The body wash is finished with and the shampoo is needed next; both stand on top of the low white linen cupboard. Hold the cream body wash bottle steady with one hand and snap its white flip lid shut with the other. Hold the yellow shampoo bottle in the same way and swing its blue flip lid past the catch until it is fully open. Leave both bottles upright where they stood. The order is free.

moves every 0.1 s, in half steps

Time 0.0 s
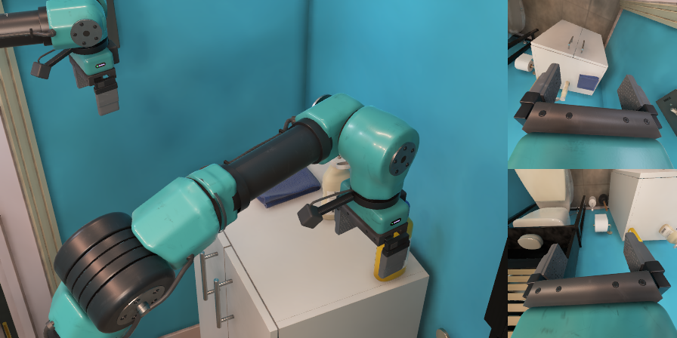C540 R541710450500600500447500585094 L424706545501600500447500585094

R500500500500500500460
R500504506502502501460 L507506503501500498500
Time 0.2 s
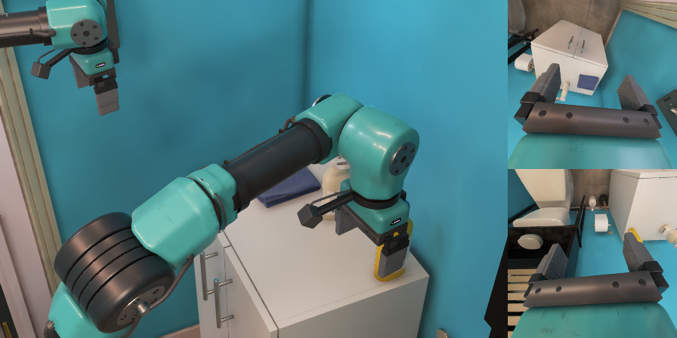C540 R541710450500600500447500585087 L424706545501600500447500585094

R502508518504502501460 L521516506500502494500
R504516536506504502460 L542532514502504488500
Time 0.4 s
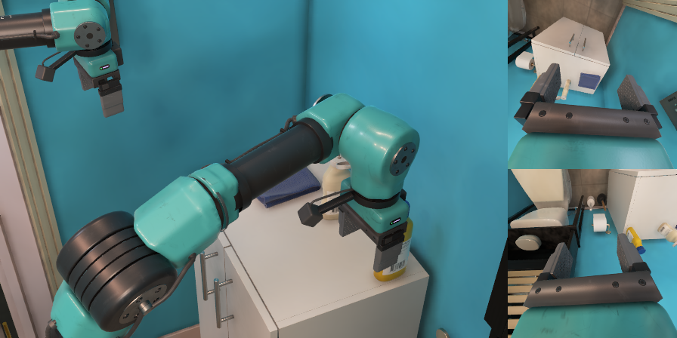C540 R541711453499600502448498585069 L427708546504600501447501585094

R504524551510508502460 L561546519503506480500
R504532563512510502460 L572554523505508474500
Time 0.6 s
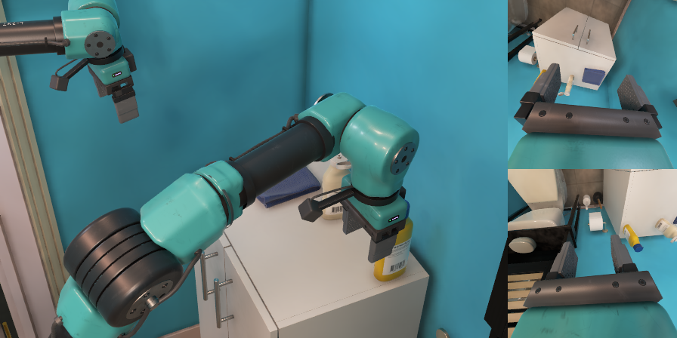C540 R542714459499600506451494587051 L434714549512599502450504586094

R503534572514510503460 L578558525506508472500
R505536577516510504460 L584562527507508471500
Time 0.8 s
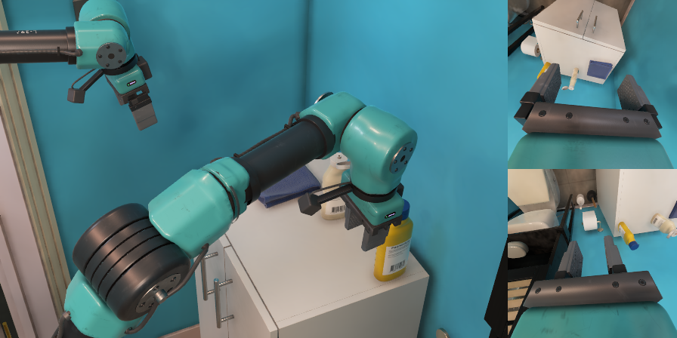C540 R542718467498599511455489588033 L443720551522598504453507588094

R507538582516512504462 L586562526508508469500
R508540586518512505500 L588562527508508469500
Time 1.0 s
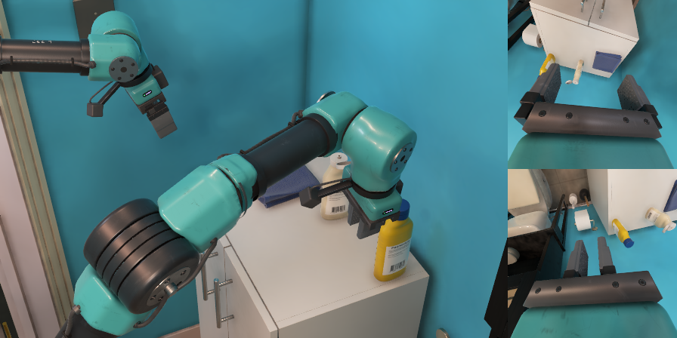C540 R543723476497598517459483590015 L452727554533594506457510590094

R506542590518512505500 L590562528508508467500
R506544592518514505500 L588564527509508465500
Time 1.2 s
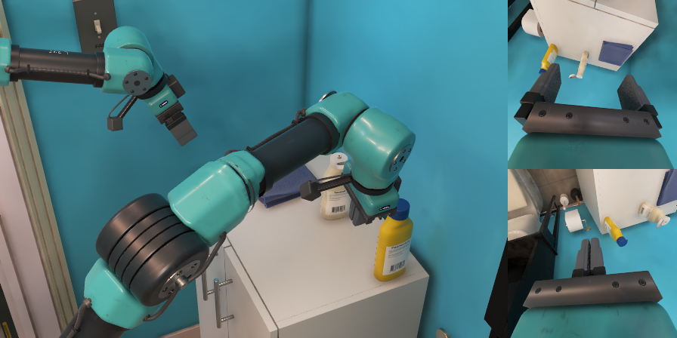C540 R543727486496597524464476590000 L462734557544589507461512591094

R505544594519514505500 L586562526511508466500
R506544596519514505500 L586562526513506464500
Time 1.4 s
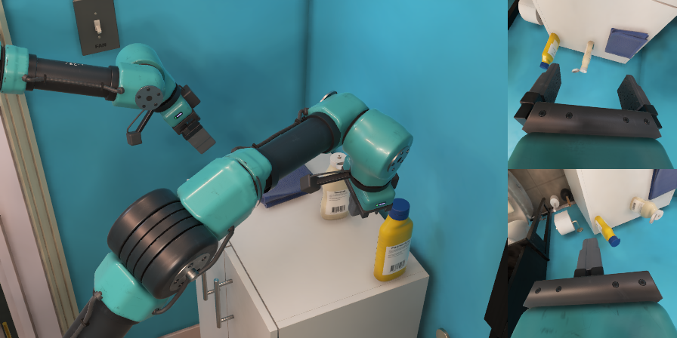C540 R544732497495595531469469590000 L472741560555583509465513593094

R506544596518516505500 L586560526513504464500
R507546599519516505500 L586562526513504464500
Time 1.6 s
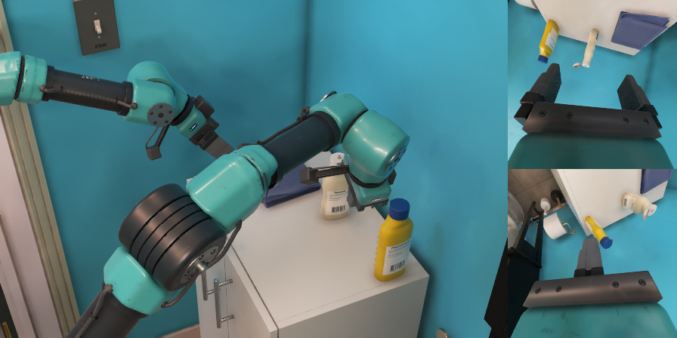C540 R545737508496593537476463590000 L481747563566574512468512594094

R507544595519514505500 L585560524515504465500
R506542590518514505500 L583560525515502467500
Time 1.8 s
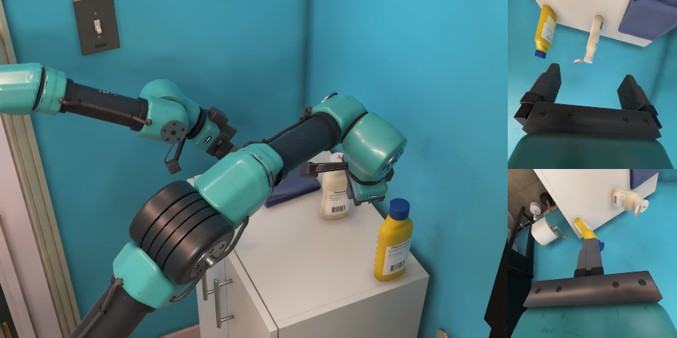C540 R545742518496590544481456588000 L490754566574565515471511595094

R505540583516514504500 L577556523514500469500
R506538579516512504500 L575556522514502469500
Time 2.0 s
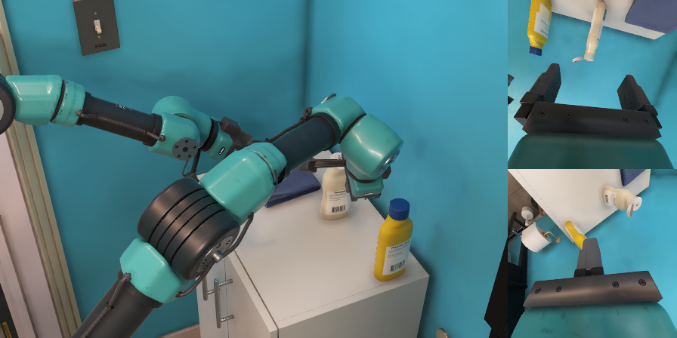C540 R546746527497587549486451586000 L499760568581556518472509596094

R506538581518512505500 L580560522515502467500
R506538581518514505500 L580562522515502467500
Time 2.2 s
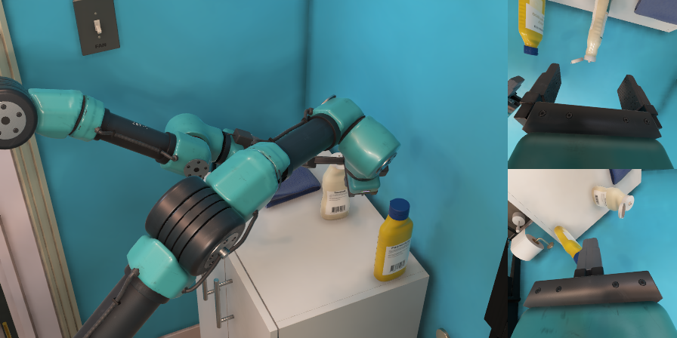C540 R546749534497585553490447584000 L505765570586547519474508596094

R505534577516514504500 L578560521516500470500
R505534572514512503500 L576560520516500470500
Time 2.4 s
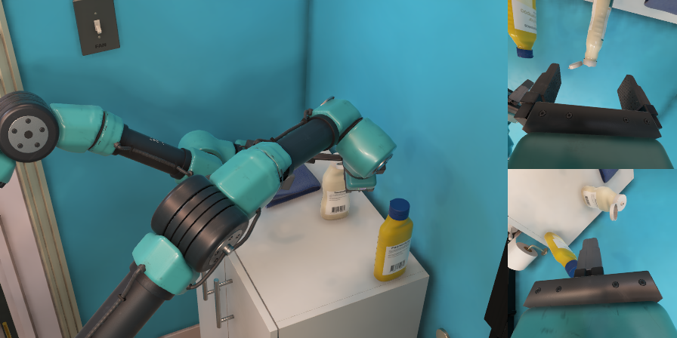C540 R547754544499581559496441581000 L516773573592534522475504597094

R502532567514510503500 L570558518515498471500
R502526556512510502500 L556550515511498476500
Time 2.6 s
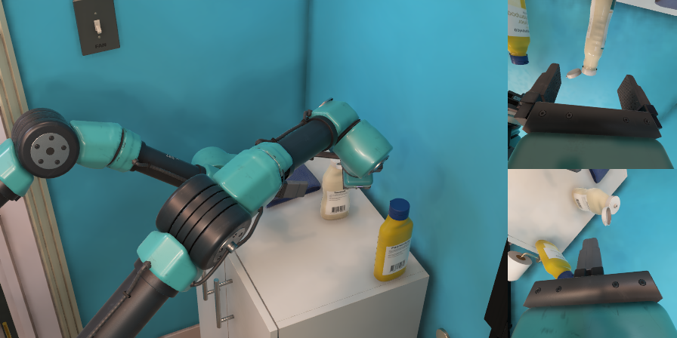C540 R547757550500579562499438579000 L522778574594526523475502597094

R502518539508508501500 L541534509509498482500
R501512526506504500500 L525522507507498488500
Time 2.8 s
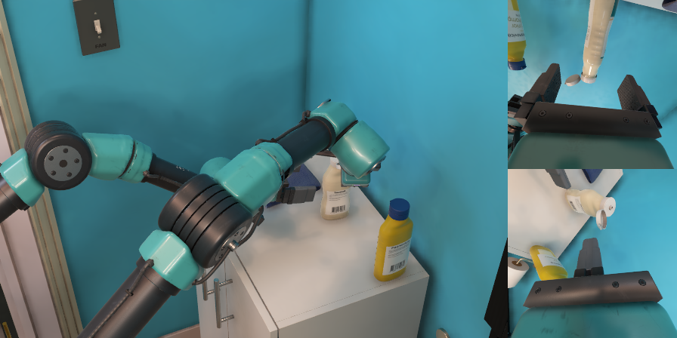C540 R547760555502576565502435576000 L527782575595517525475500597094

L512510502
hold
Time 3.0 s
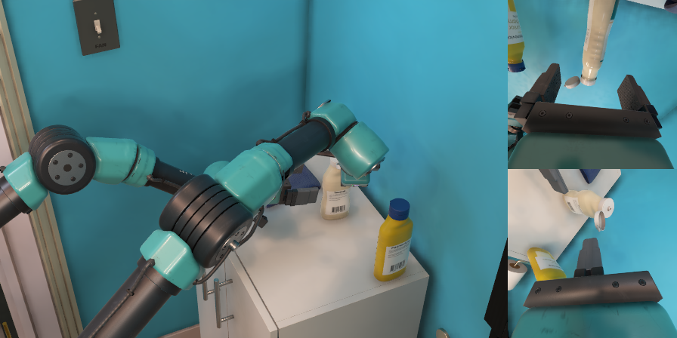C540 R547760556502576566502434575000 L528783576595516525474500597094

R501498498
hold
R502502501 L504500501
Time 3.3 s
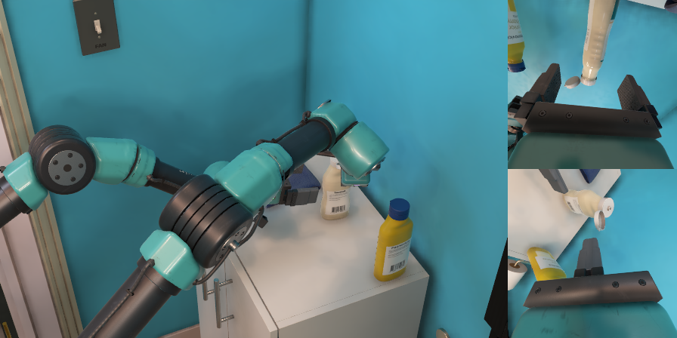C540 R548760556502575566502434575000 L528783576595516525474500597094

R501506503 L512504502
R502514505 L525508507
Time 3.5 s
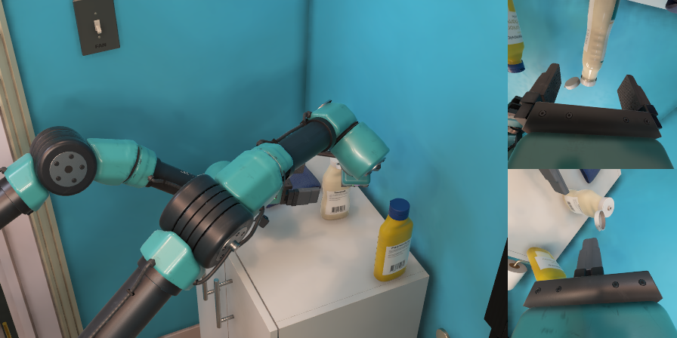C540 R548760556502575566502434575000 L529784576595516525474500597094

R505526508 L546512515
R508536512 L561516519500498500460
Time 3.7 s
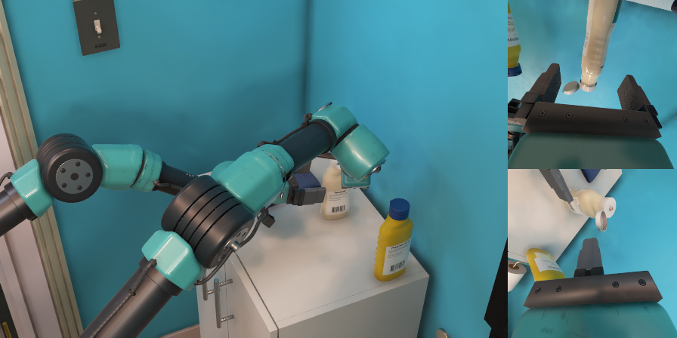C540 R548763557502575566502434575000 L534785577595516525474500597094

R508540514 L568514519500498500460
R507536515 L560508516501500498460
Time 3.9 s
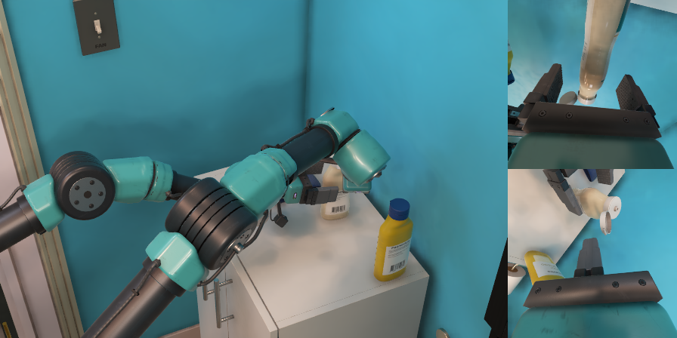C540 R549767558502575566503434575000 L541786579595516526474500596085

R504534519500498500500 L541506511500500500460
R501528520 L523502507500500500461
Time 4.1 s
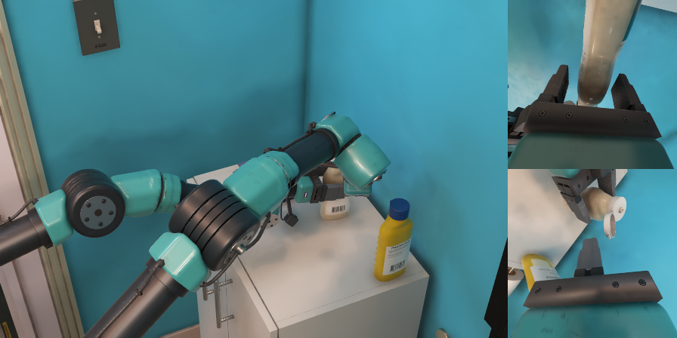C540 R550771560502575566502434575000 L546787581595516526474500597067

R500520517 L509498504
R500508511
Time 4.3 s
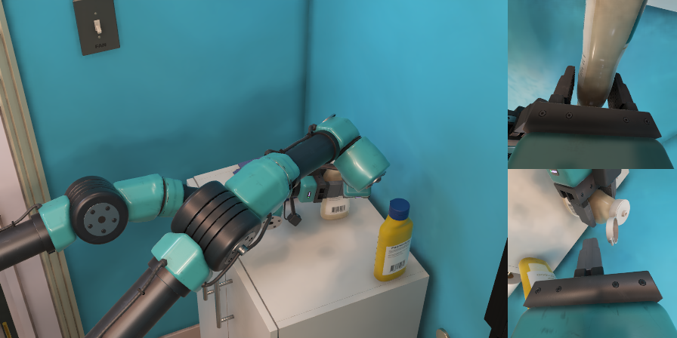C540 R550773562501576566502434576000 L547787581595516526474500597053

hold
hold
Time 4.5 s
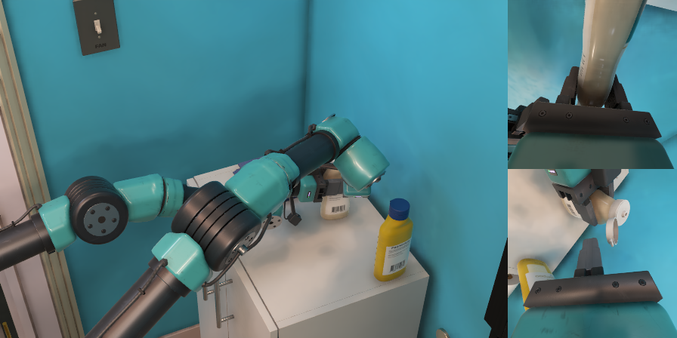C540 R550774563501575566502434575000 L547787581595516526474500597041

hold
R496496509 L502500501500500500494
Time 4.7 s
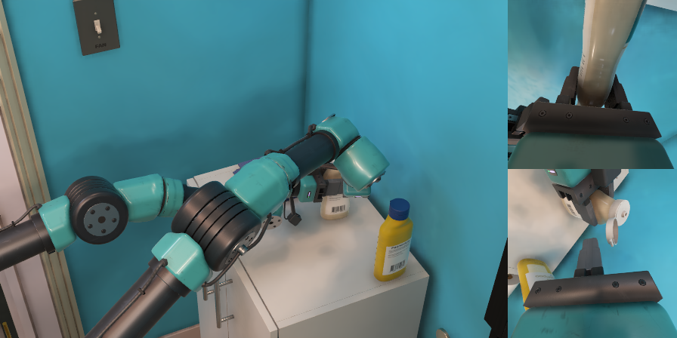C540 R550773563502575566502434575000 L547787581595516526474500597041

R495492519
R493482529500498500500 L500500500
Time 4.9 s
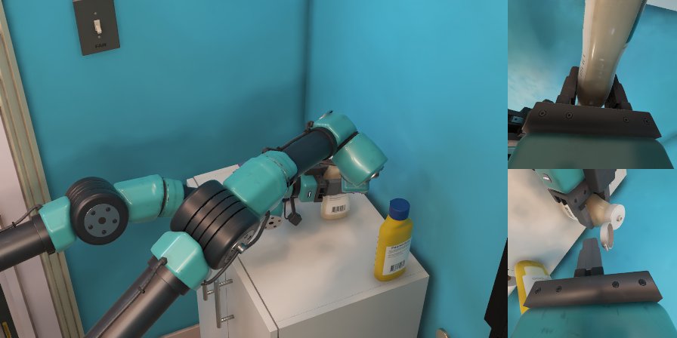C540 R549772565501576566502434575000 L547787581595516526474500597041

R494470534
R490466539
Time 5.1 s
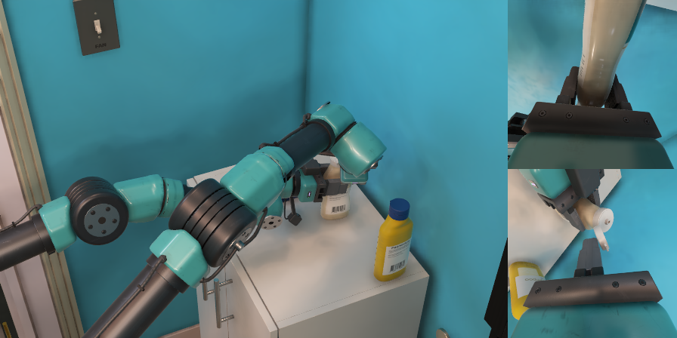C540 R548769569501575566501434575000 L547787581595516526474500596041

R488468543
R487474546
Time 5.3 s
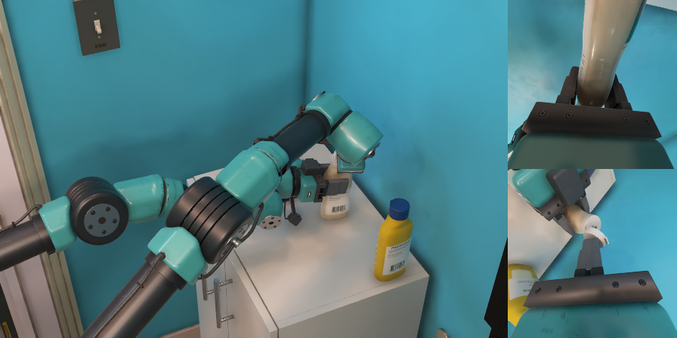C540 R547765574501575566501434575000 L547787581595516526474500597041

R485484552
R485496550
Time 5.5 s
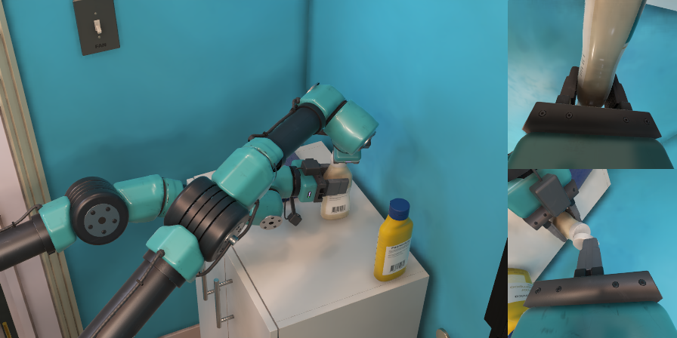C540 R545764580501576566501434576000 L547787581595516526474500597041

R488506543
R494518528
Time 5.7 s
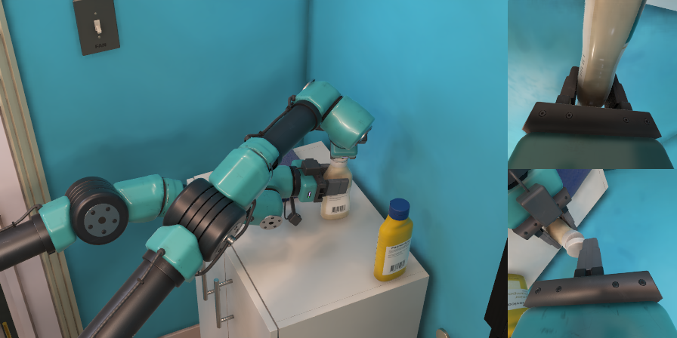C540 R544765584501576566501434576000 L547787581595516526474500597041

R498524512
R501526503
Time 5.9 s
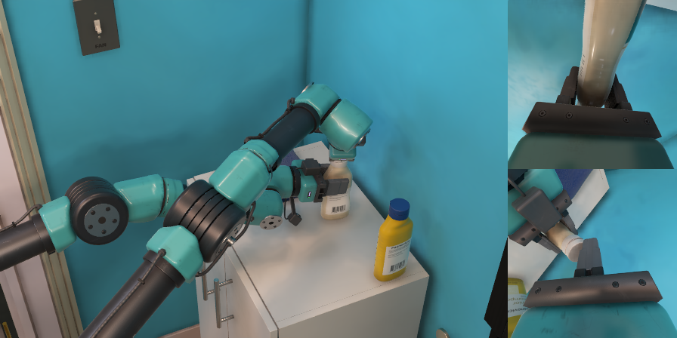C540 R544768585501575566501434575000 L547787581595516526474500597041

R500522500
R500524500
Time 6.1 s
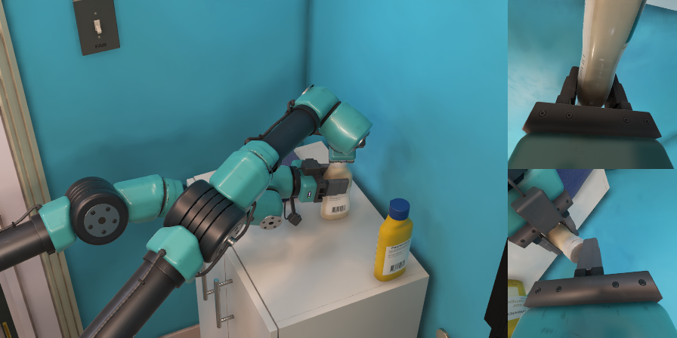C540 R544769585501575566501434575000 L547787581595516526474500597041

R500528500
R500532500
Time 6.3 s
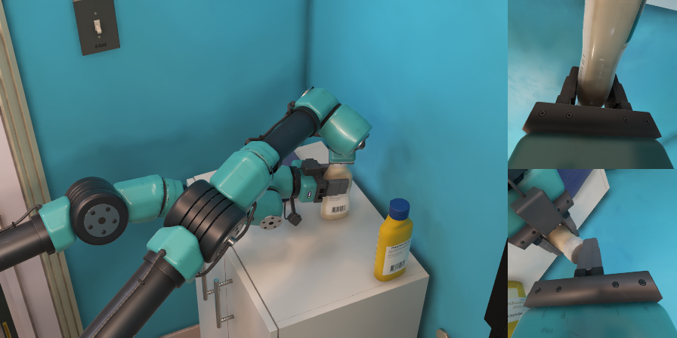C540 R544769585501575567501433575000 L547787581595516526474499597041

R500534500
R500534500
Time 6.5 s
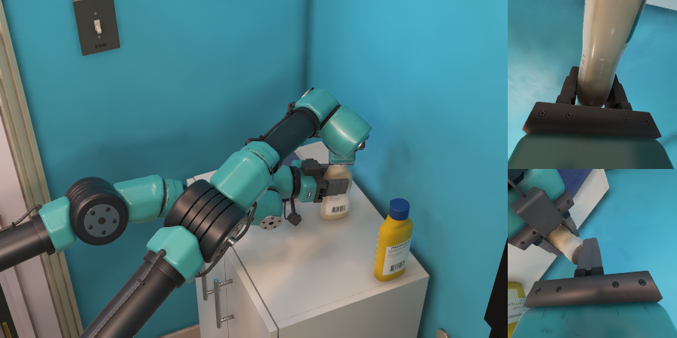C540 R544770585502574567501433574000 L547787581595516526474499597041

hold
hold
R500512500
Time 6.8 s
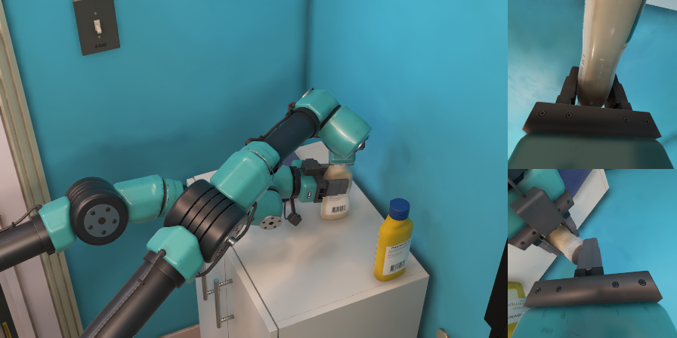C540 R544770585502574567501433574000 L547787581595516526474499597041

R500492500
R502482494496498499500
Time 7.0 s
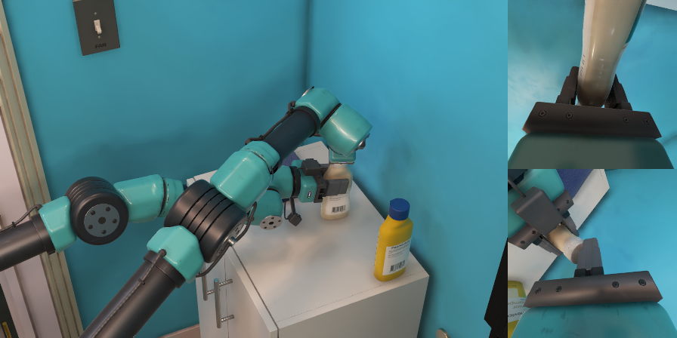C540 R544769585501575566501434575000 L547787581595516526474500597041

R508478486500496494500 L499500502498498499540
R512482475504494489500 L500500500500500500540
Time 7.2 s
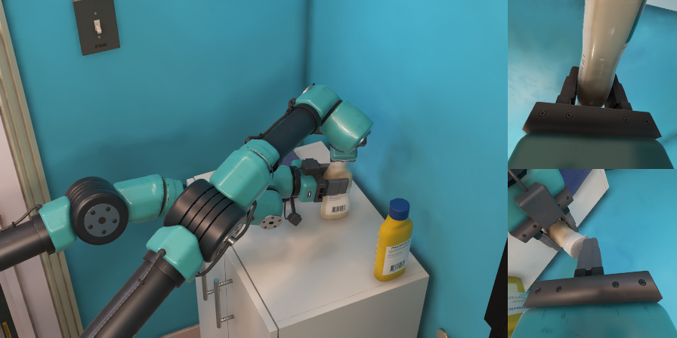C540 R544767583502575566499434575000 L547787581595516526473500596041

R515490465505492487540 L501500498500500500540
R517494455506490483540 L500500500500500500540
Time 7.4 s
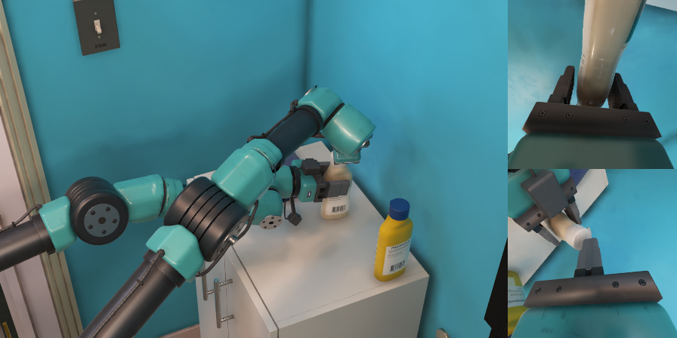C540 R546765580503573568493432573001 L547787581595516526473500596059

R518498447508490479540 L500498500500500500535
R515496444509490478540 L492496499495498502500
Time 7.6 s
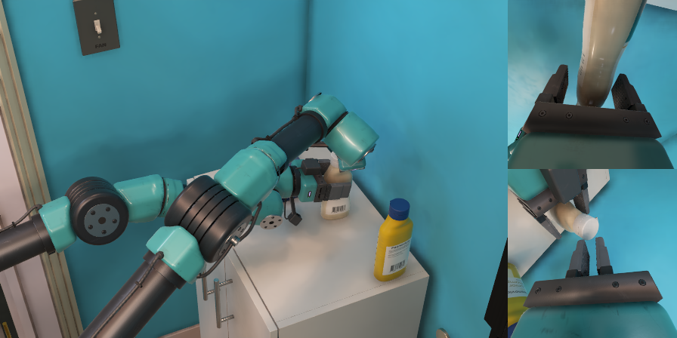C540 R548765574506571570485431571019 L547787581595516526473500596077

R511496442509492478540 L487492495488498504500
R510496440507494475540 L475484493478496507500
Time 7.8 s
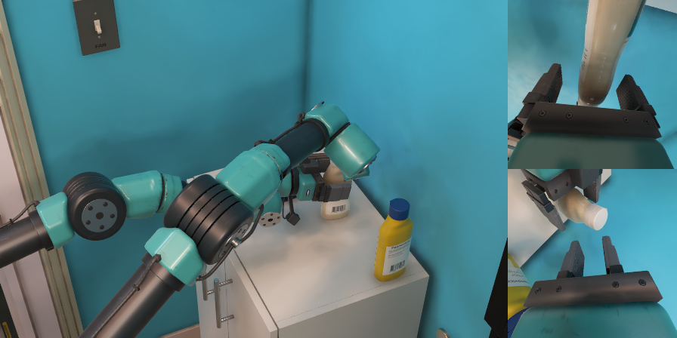C540 R549765570509569572479430569033 L546786581595517526473502596090

R507496441506494472540 L465482491470494510500
R500498442504496472540 L459472489468492511500
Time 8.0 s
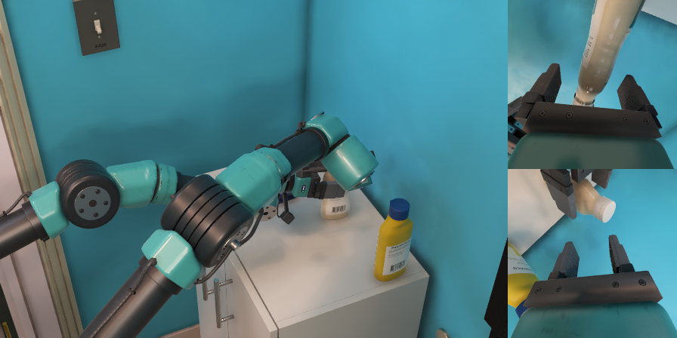C540 R550764561515564575468432566055 L542784580594524526470513595094

R496502443504498472539 L458474486467490513500
R492504443503500469500 L458468480466490515500
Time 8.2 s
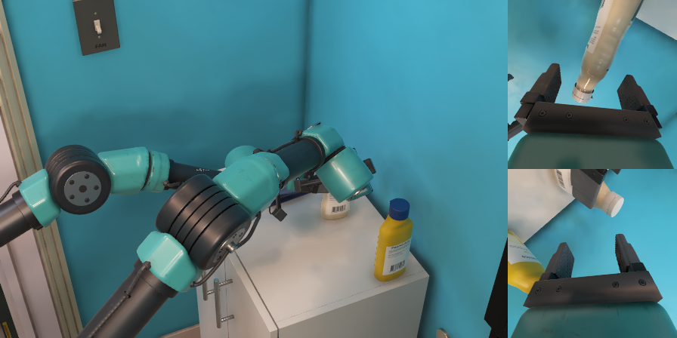C540 R550764557520562576462434565069 L539782579592529526467521592094

R492510443501502468500 L460466476466492515500
R491512450501502470500 L463468473467492513500
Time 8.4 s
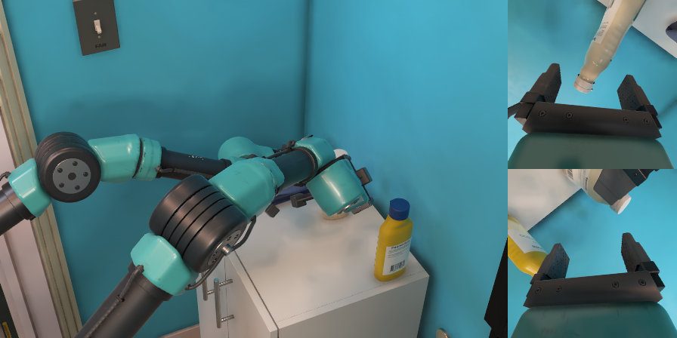C540 R549765549530557576453439564091 L533777576589539524462533586094

R492512454500502472500 L466468470470494512500
R493512457498502471500 L467466462470496510500
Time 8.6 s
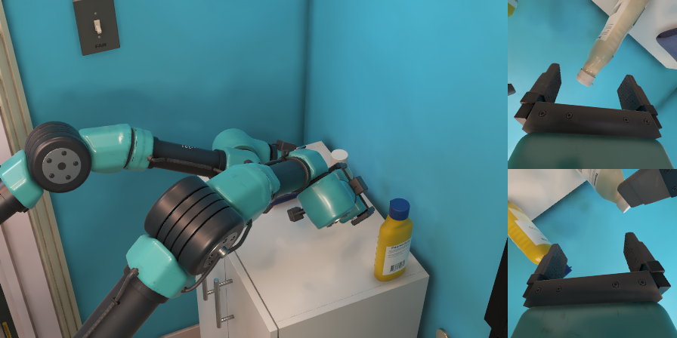C540 R548766544536554576447445564094 L529774573586546522458541581094

R495518456497504469500 L466462455466496511500
R500520455497506469500 L465460452464496510500
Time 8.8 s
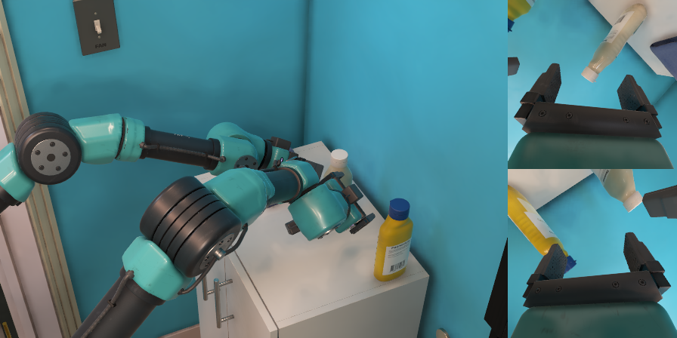C540 R547767540541551575443450565094 L526771569585550519456547576094

R503522458499506470500 L466460453464498510500
R506524462497508469500 L468460449462500509500
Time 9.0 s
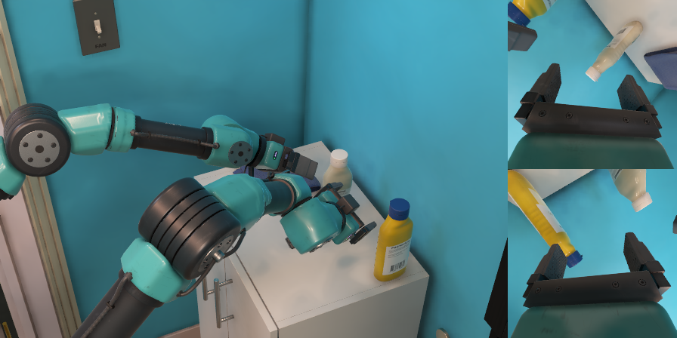C540 R547770534551545574438459567094 L521765563582556511452557567094

R510526467495510468500 L472460449463502507500
R512528473494510470500 L476460450464502505500
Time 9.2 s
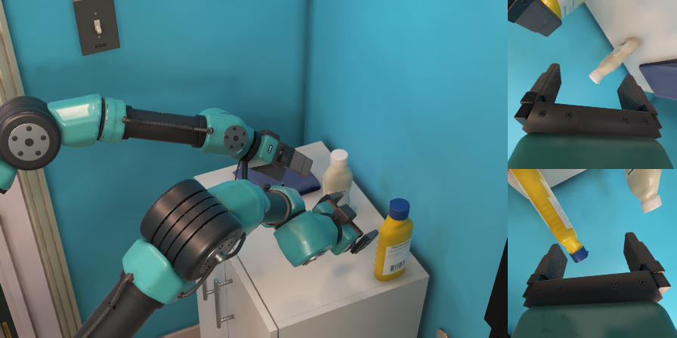C540 R549773531558540571436468570094 L518761557581559502451565559094

R516530476494512472500 L478464451464502505500
R518530481492516471500 L481466450462502505500
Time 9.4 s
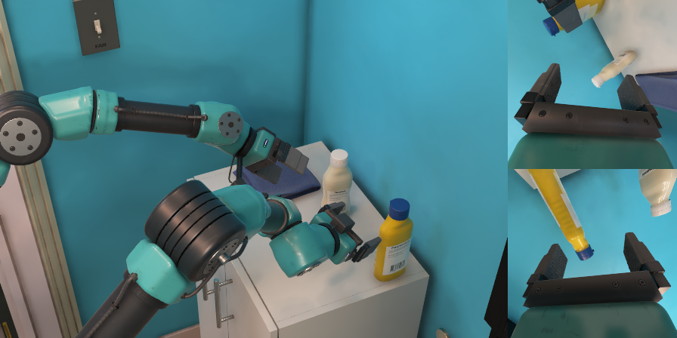C540 R550776528565535567436477574094 L516757551580560494450571549094

R516528485492518471500 L483468449463504503500
R512524490490518475500 L487472450463504501500
